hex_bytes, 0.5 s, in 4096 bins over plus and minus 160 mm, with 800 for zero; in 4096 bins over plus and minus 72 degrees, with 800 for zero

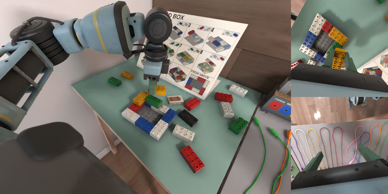R 465 223 -113, 1 100 -1, -82 1 58, 110. L 28 294 353, -1 100 0, 23 0 97, 31. Base. Head 35 44. Camera 379, 0 69 72, 100 0 0

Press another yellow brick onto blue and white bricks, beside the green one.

80080080080080080000053B6208EB7FE805A76FFF800800800800800
